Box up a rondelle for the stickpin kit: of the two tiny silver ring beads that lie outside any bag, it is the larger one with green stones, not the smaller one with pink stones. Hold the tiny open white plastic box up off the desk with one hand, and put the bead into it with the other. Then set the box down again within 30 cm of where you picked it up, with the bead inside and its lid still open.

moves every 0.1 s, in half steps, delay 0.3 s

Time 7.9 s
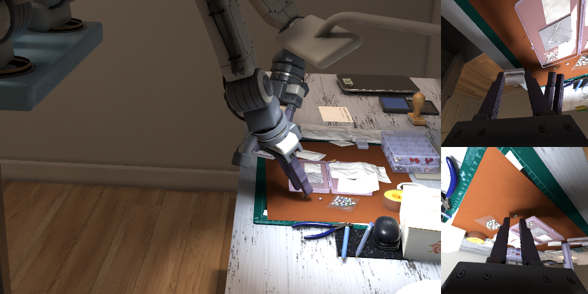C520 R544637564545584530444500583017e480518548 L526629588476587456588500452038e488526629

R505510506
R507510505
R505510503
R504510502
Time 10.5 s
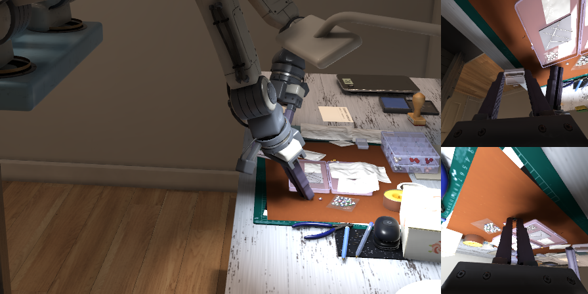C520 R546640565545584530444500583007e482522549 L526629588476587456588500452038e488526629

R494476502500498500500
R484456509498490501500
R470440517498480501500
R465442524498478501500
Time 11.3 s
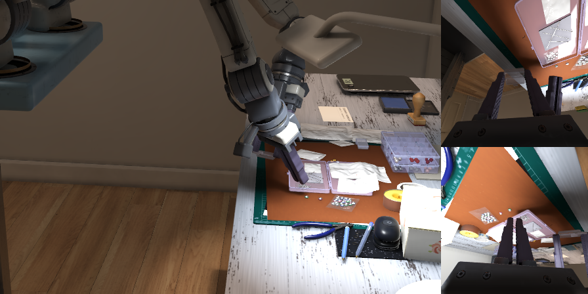C520 R542632567542584533437501578005e478514549 L526629588476587456588500452038e488526629

hold
R503502497503496497512
R506506495506490495500
R508512491509482492500
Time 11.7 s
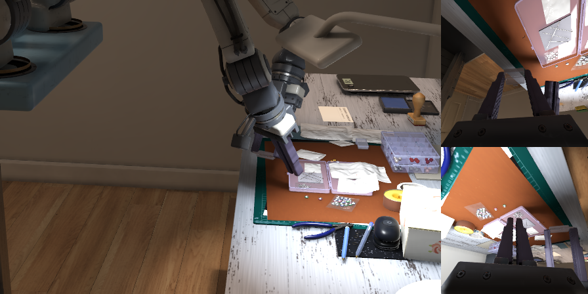C520 R540629569540585535435500576005e477512550 L526629588476587456588500452038e488526629

R511514488512476490500
R515518487515470487500
R516522484517468486500
R514522486517468486500
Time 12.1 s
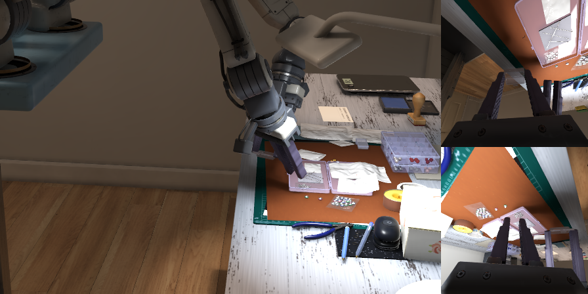C520 R541630568540583539431499573017e478514547 L526629588476587456588500452038e488526629

R511520485515472487500
R509516489512478490500
R508514491511482491500
R506512495508488494500
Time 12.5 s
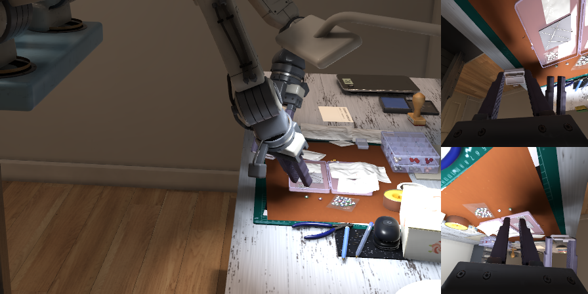C520 R543634566538576553420499559017e481523540 L526629588476587456588500452038e488526629

R503508495505492496500
hold
hold
hold
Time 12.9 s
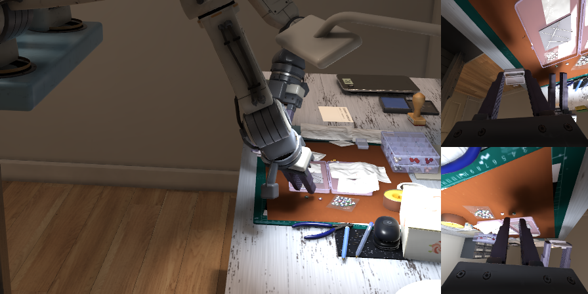C520 R545636564535570562413500550017e483530535 L526629588476587456588500452038e488526629

hold
R501502502
R502504506
R504504507
R505504509
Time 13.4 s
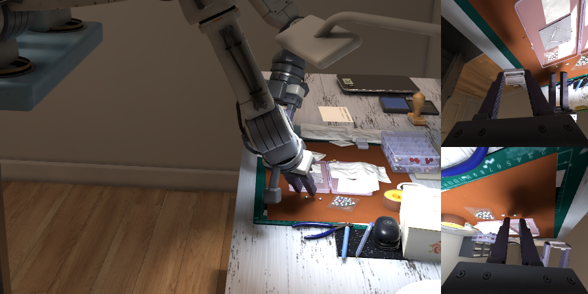C520 R545637564535570563412500548017e483532534 L526629588476587456588500452038e488526629

R505506509
R505508509
R504508507
R504510505
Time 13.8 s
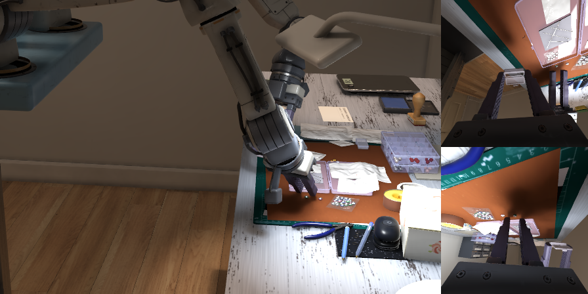C520 R545637565535570563412500548017e483532535 L526629588476587456588500452038e488526629

R503510503
R503510503
R501508502
R500506500
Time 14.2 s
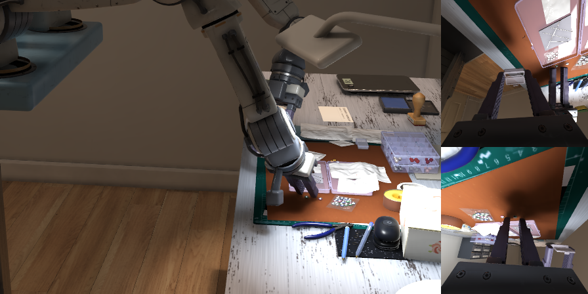C520 R546639566535570563412500548017e484534536 L526629588476587456588500452038e488526629

R500500500
hold
hold
hold
